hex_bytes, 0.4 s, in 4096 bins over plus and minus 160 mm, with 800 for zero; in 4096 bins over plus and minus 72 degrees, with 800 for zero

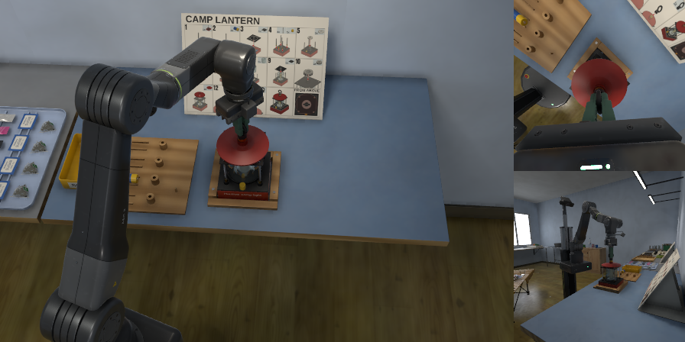R -66 1067 941, 0 100 0, 75 0 66, 8. Camera 2067, -2 80 60, 100 3 0

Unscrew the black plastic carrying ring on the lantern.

7FC8037FE7FB7FF2CDFF2
